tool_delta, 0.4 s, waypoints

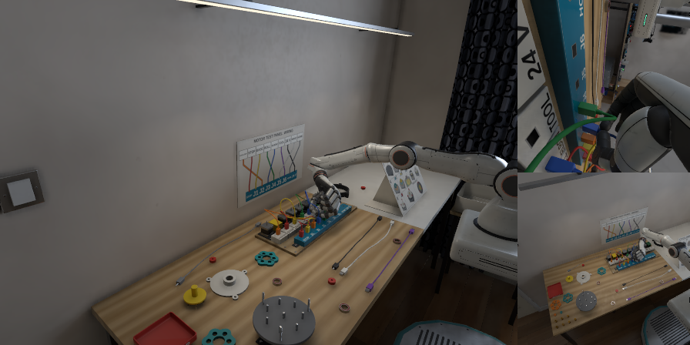R 258 640 1193, -55 50 -67, 76 -4 -65, 0, tips 24 55 154, 26 76 157, 9 62 103, -14 58 91, -31 56 83. Base. Camera 717, 0 35 94, 100 -1 0

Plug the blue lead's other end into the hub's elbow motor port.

R514501506500500500500t501504498i501494498m499500497r500501498l500501499 B500500500
